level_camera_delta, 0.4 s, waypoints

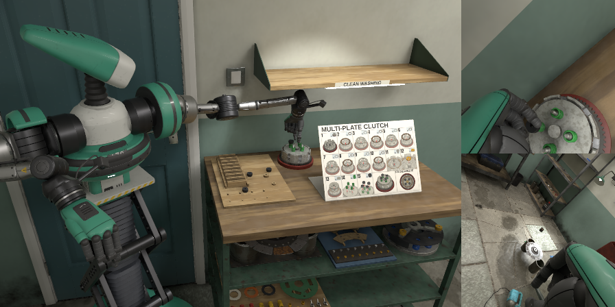R -252 524 566, 10 99 -9, 80 -13 -59, 5, tips 15 32 125, 16 61 126, 7 43 74, -10 40 66, -21 39 59. L 307 675 1521, 2 98 -20, 11 -20 -97, 25, tips 15 -18 125, 15 -73 125, 7 -44 74, -10 -40 66, -21 -39 60. Base. Camera 801, 0 44 90, 100 0 0

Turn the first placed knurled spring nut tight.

R500500500500500500501t500500500i501500500m500500500r500500500l500500500 L466506497500500500501t501500500i500497500m500500500r500500500l500500500 B500500500
